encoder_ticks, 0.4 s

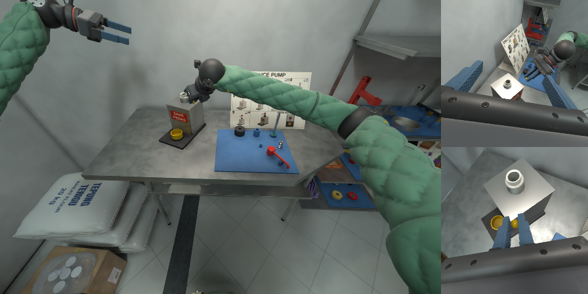R joints 81 23 -74 107 -124 69 41, 802 153 218, 52 47 -71, 67 -74 0, 14. L joints 68 60 -36 96 124 -67 136, 812 362 453, 33 -89 -32, -94 -31 -13, 110. Torso joints 635. Base. Camera 148 8 540, 74 2 -68, 4 -100 0
2968,2314,1206,3266,637,2835,2519,14,2824,2732,1639,3140,3458,1287,3592,110,635,0,0,2048

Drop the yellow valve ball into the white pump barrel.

2993,2256,1216,3159,652,2826,2484,0,2825,2732,1638,3141,3457,1288,3593,110,635,0,0,2048
